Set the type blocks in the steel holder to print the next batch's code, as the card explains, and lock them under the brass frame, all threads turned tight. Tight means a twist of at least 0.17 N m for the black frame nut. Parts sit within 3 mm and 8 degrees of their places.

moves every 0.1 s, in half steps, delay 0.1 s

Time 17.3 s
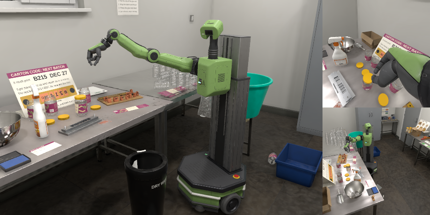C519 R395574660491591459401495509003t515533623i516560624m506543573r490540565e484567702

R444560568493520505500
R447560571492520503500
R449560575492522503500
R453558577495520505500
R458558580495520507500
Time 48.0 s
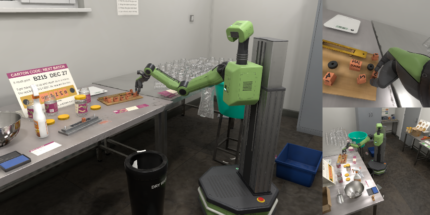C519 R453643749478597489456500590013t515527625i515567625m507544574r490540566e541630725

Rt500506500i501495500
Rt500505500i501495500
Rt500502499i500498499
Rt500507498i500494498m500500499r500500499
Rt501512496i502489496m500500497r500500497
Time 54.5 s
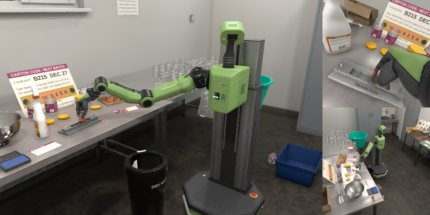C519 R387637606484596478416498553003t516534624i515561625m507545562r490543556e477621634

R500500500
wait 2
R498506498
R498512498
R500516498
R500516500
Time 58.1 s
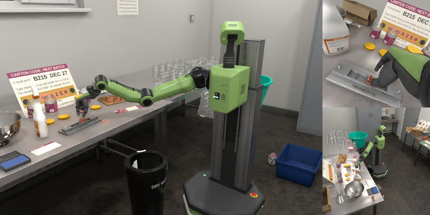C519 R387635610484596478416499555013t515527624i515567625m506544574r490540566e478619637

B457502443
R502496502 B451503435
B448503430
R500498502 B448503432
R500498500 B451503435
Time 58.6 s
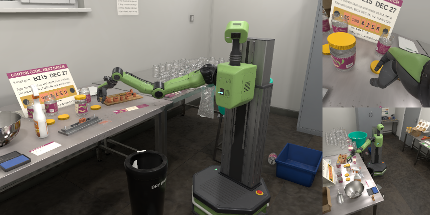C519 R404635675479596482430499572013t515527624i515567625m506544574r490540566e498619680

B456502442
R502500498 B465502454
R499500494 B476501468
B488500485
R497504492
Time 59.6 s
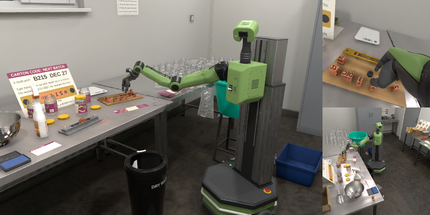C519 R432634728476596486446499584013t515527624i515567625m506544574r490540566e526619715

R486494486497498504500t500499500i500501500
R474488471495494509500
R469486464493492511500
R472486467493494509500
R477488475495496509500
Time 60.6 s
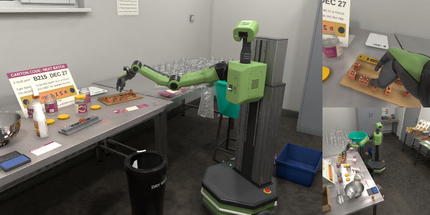C519 R424630718468592478441499581015t515526624i515568625m506544574r490540566e523616709

hold
R484510488496496501500
R471522476494494503500
R472534473496494502500
R482540482498496500500
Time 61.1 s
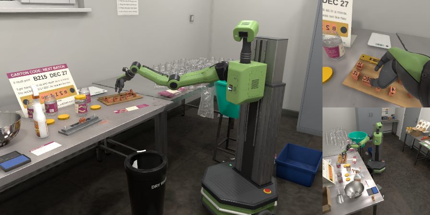C519 R420633716468591476439500579015t515526624i515568625m506544574r490540566e522614707

R491536493
R498530496
R500524498
R500516500
R500510500
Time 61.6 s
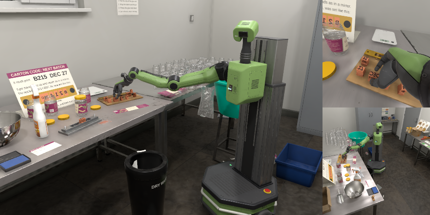C519 R418642713468591474438500578015t515526624i515568625m506544574r490540566e522616705

hold
hold
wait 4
R502498500
hold
hold
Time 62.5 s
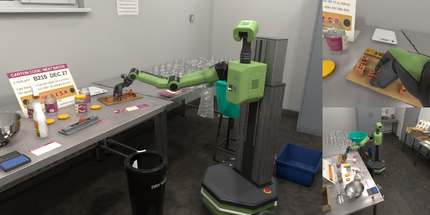C519 R418643713468591474438500578015t515526624i515568625m506544574r490540566e522616705

hold
Rt500505500i500495500
hold
Rt500505500i500495500
Rt500504500i500495500
Rt499504500i500495500
Rt499504500
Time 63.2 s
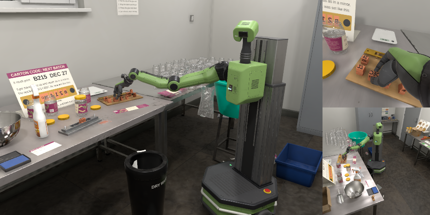C519 R418643713468591474438500578006t516532624i516562626m506544574r490540566e522616705

R500500498t500503499i501496499
Rt501509497i502491497m500500498r500500498
Rt501514495i502486495m500500497r500500497
Rt502514495m500500497
R500492500t502515495i502485495m500500497r500500497
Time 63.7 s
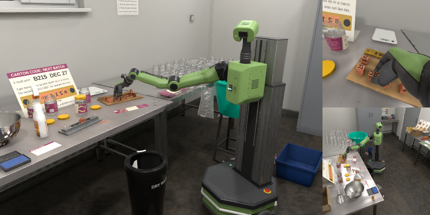C519 R418643713468591474438500578004t515533624i516560626m507544572r490540564e522616705

R500478500m500500497r500500497
R502460498m500500497
R505446491498500502500m500500497r500500497
R513446472498498502500
R527460444500496500500m500500497r500501497
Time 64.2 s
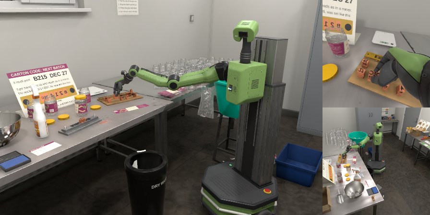C519 R418635713467591474438500578003t515533624i516560626m507544568r490540560e521614705

R536480433502494498500
R537492439m500500497
R530500454500496498500m500500497r500501499
R522502467
R513502478
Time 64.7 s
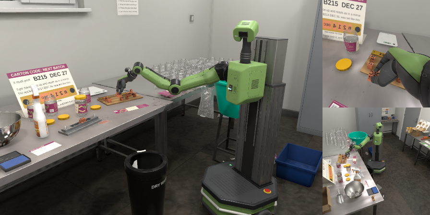C519 R427630698469591473435500576004t515533624i516560626m507544564r490542557e524622702

hold
R501500496
hold
hold
hold
B501500501
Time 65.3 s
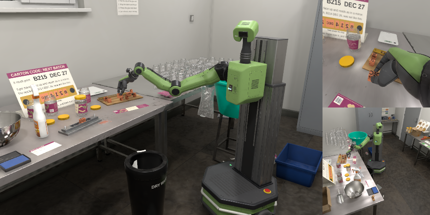C519 R429630696469591472434501575004t515533624i516560626m507544563r490542556e524624702

B507500507
B519500517
B533501530
R495506495 B546502542
R497504492 B555503550
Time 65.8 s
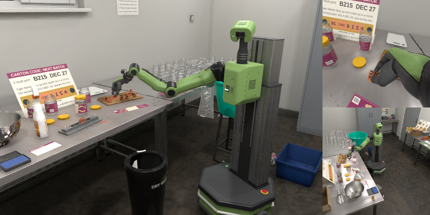C519 R419630679471591470430501571004t515533624i516560626m507544563r490542556e516624693

B560503552
B561503553
R500500500500500500500 B559503552
B554503548
B546502539
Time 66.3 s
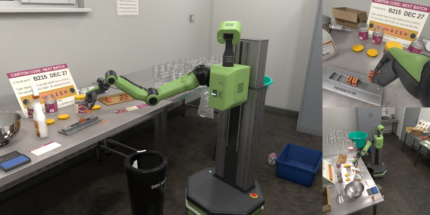C519 R392631619478591465417501556004t515533624i516560626m507544563r490542556e485624653

R502496504 B535501528
B521501517
R503494506
hold
hold
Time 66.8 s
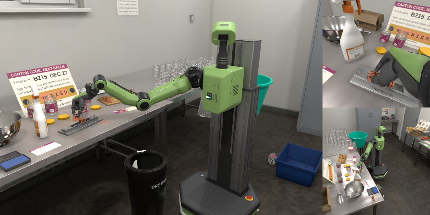C519 R385630594480591464413501550004t515533624i516560626m507544563r490542556e473624631

hold
hold
R500500500
hold
R500500500500500500500
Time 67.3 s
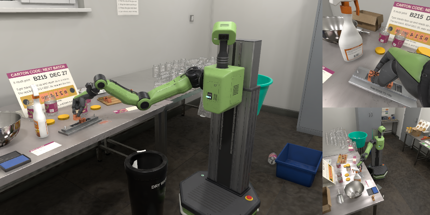C519 R385630595480591464413501550004t515533624i516560626m507544563r490542556e473624631

hold
hold
R496506513499504504500
R493512525499508506500
R493518525499508504500
R496520517499506504500
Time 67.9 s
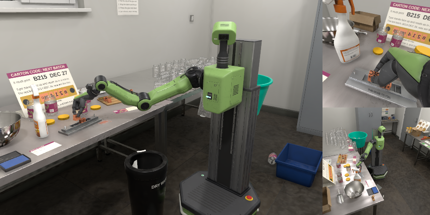C519 R384632599476590464415499553004t515533624i516560626m507544563r490542556e473625634

R497520508
R500520502
R500514500
R502510500
R500506500
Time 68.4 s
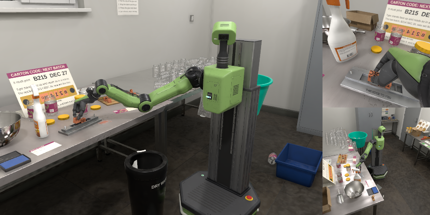C519 R383637600474590464416498555004t515533624i516560626m507544563r490542556e474628636

R500502500
hold
hold
R502506500502500498500
R502512500
R500516500t503514496m500501500r500501499
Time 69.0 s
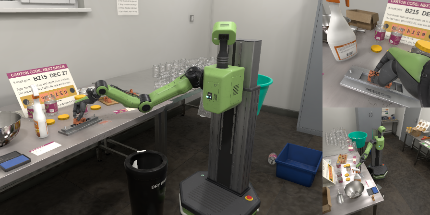C519 R383638600475590465416498555004t515533624i516560626m507544563r490542556e475629636

R500516500
R500514500
R500510498
hold
R502502500
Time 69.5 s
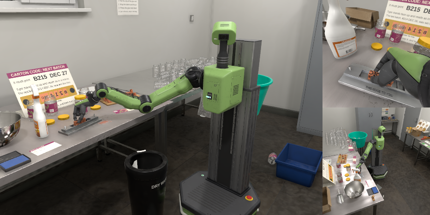C519 R383642600475590465416498555004t516533624i516560626m507545563r490543555e475630636

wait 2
R500500500t501510497i502489496
Rt500504499i500496499
Rt500499500i500501500
Rt500498500i500502500
Rt500497500i500503500
Rt500496500i499504500
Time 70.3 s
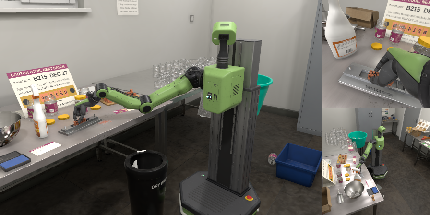C519 R383642600475590465416498555007t516532624i515562626m507545563r490543555e475631637

Rt500497500r500500501
Ri500502500m500501503r500498505
R500496500m500499507r500499505
R500482500t499500500m500497506r500499505
R500464500500498502500m499499506r500499505
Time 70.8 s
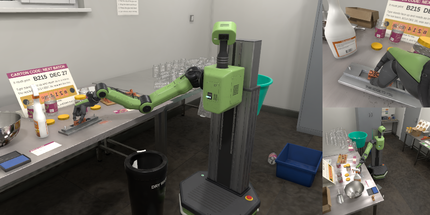C519 R383642600475590465416498555012t516528624i515566626m507545566r490542559e475630637

R500444500499498504500m499501503r500499505
R502430500497500508500m500501503r500499504
R502420500496500513500m500500502
R502420500496500513500m500500502
R502430502496500513500m500500502
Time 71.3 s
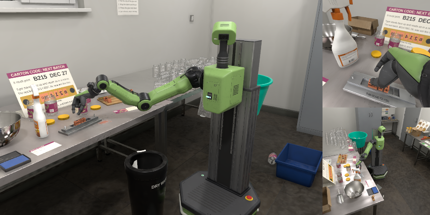C519 R383626600470588463416494554012t515528624i515566626m506544572r490540566e473626636

R502444500495500511500
R502462500497500506500
R502472500499500504500
R500484500499500504500
hold
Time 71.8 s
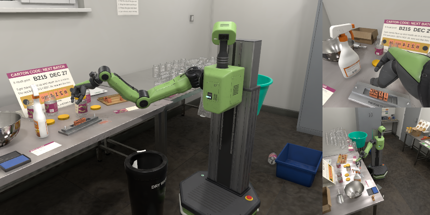C519 R383613600463584460417490554012t515528624i515566626m506544574r490540566e472622636

R500500498500500500500
hold
hold
B500500506
B500500516
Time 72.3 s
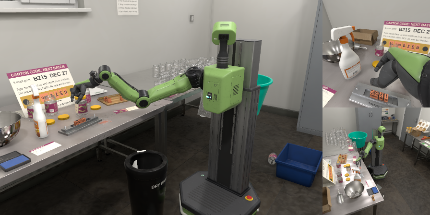C519 R383612600463583459417489554012t515528624i515566626m506544574r490540566e472622636

B500500529
R502500498 B500500540
R502500498 B500500550
R502500498 B500500558
B499500565
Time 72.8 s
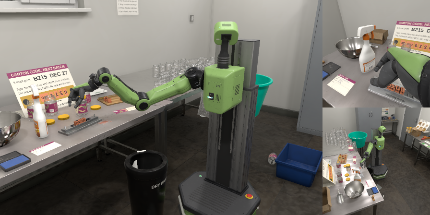C519 R388612576468583455411489544012t515528624i515566626m506544574r490540566e472622622

R502500498500500500500 B499500572
B499500576
B500500579
B500500579
B499500578
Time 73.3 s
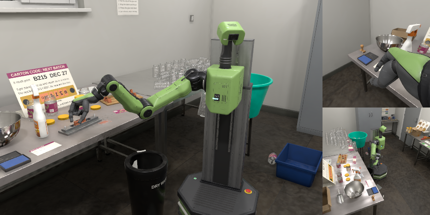C519 R410612523481583448402490519012t515528624i515566626m506544574r490540566e478622590

B499500574
B499500570
B499500563
B499500556
B499500547
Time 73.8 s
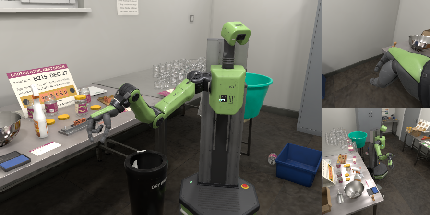C519 R444612477496583445401490492012t515528624i515566626m506544574r490540566e492622560

R500498500 B499500537
R498498500 B499501525
B500501513
R496500502 B497501504
B487501500
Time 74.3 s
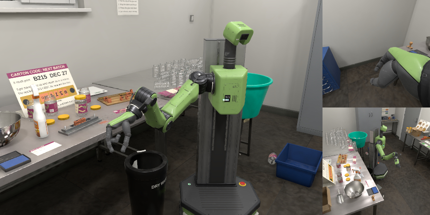C519 R464612461502583445403489480012t515528624i515566626m506544574r490540566e501622548

R500498502500500500500 B474501500
B461500506
B450499510
R502498502 B443499509
B439499507
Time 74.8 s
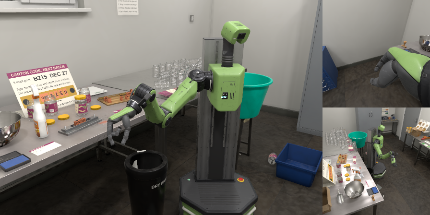C519 R462612477502584445402489481012t515528624i515566626m506544574r490540566e501622565

B437499507
B439499506
B445498505
B454498504
B464498502
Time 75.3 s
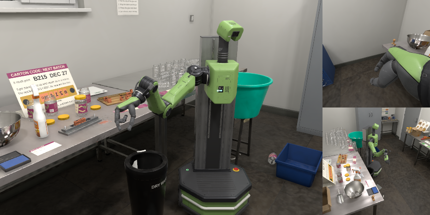C519 R464612509502583445403489480012t515528624i515566626m506544574r490540566e502622596

B476499500
B490499498
B499499492
B501499481
R498500502 B500499467
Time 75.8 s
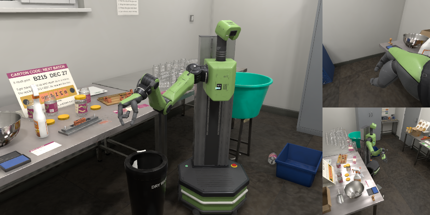C519 R464612519502583445403489480012t515528624i515566626m506544574r490540566e502622607

R497496506 B500499454
B500499444
R500502498500500500500 B500499437
R500500500 B500499431
B500499425
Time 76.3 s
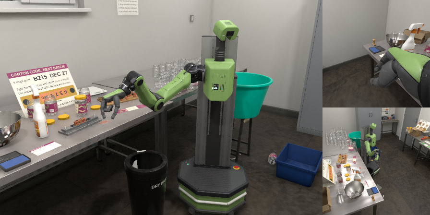C519 R437612544493584446401489497012t515528624i515566626m506544574r490540566e489622624

R498498502 B500499423
B500499423
B500499425
B499499429
R502500500 B499499437
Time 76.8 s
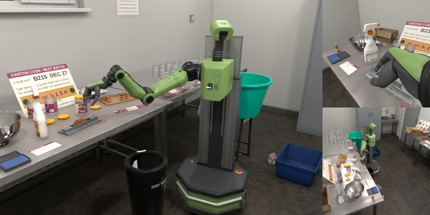C519 R403612594477584450404489525012t515528624i515566626m506544574r490540566e475622656

B500499445
B500499456
R502500498 B500499468
R502500498 B499499480
hold
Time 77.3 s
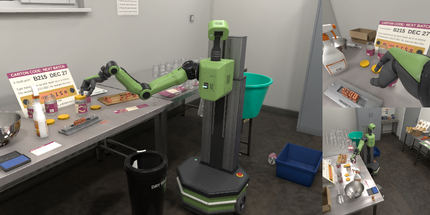C519 R389612631469583455410489543012t515528624i515566626m506544574r490540566e472622679

R502500498
hold
hold
hold
R498498502500500502500 B500500500
